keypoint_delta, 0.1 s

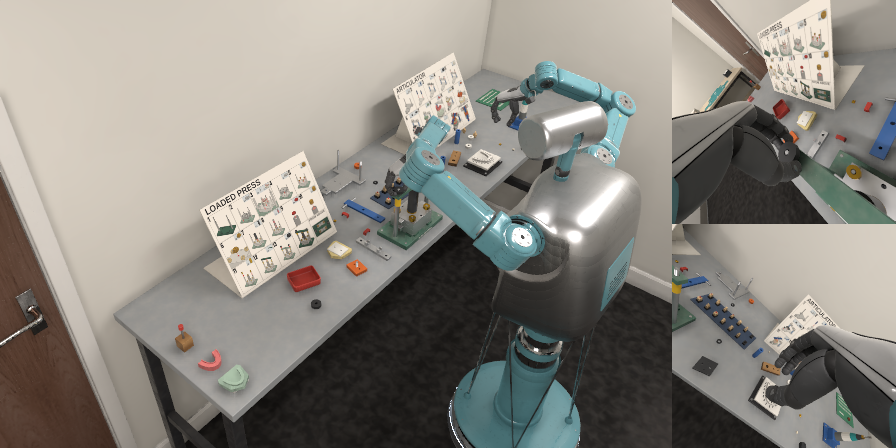R 566 1092 1839, 0 100 0, -75 0 66, 28, tips 15 25 124, 23 69 125, 7 68 126. L 196 1176 1565, 0 100 0, 88 0 47, 27, tips 15 -27 124, 24 -69 125, 6 -69 125. Base. Camera 1388, 0 64 76, 100 0 0

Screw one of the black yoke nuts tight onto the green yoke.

R500500500503499497496499503t500500500i500500500m500500500 L499500499497500483504500519t501491498i499505499m500505499 B500500500
